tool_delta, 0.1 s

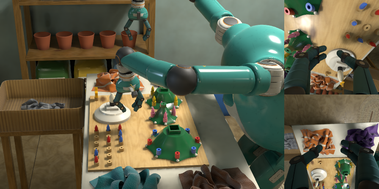R -13 749 1993, 0 100 0, 99 0 10, 47, tips 0 -32 145, 12 32 147, -12 31 147. L -41 853 1508, 5 98 19, -95 10 -31, 26, tips 0 22 146, 12 -21 147, -12 -21 146. Base. Camera 1714, 0 47 88, 100 -1 0

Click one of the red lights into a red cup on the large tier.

R500500500500500500501t500500500i500500500m500500500 L519538507498499500499t500500499i500500500m500500500 B500500500
